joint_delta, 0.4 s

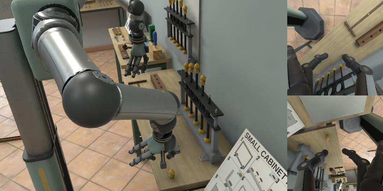R joints 72 80 -109 124 -44 -4 -47, 335 -276 962, 3 39 -92, -99 13 3, 36, tips 0 -28 145, 23 102 129, 0 26 147, -23 103 129. L joints 110 62 -128 129 -67 -6 18, 386 304 1049, 1 0 -100, 71 71 0, 37, tips 0 28 145, 23 -103 129, 0 -26 147, -23 -102 129. Torso joints 910. Base. Camera 178 -1009 1618, 14 87 -48, 98 -20 -8

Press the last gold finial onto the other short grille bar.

R490302461437466341756499t500500500m500499500 L469690507478467453305499t500500500i500501500m500500500r500500500 T498 B500500500
